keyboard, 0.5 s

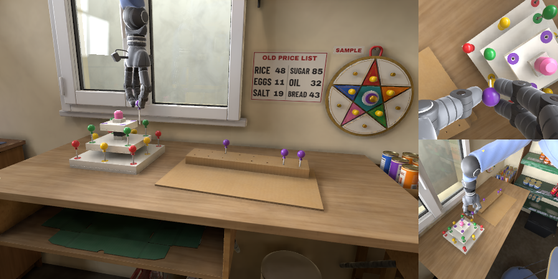R -236 118 905, -1 100 0, -64 0 77, 14, tips 0 -19 176, 15 16 177, -15 19 178. Base. Camera 1196, 1 26 96, 100 -2 0

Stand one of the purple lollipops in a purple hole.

> a103 r23 w18 x14 thumb 0 -1 0 index 0 1 0 middle 0 1 0
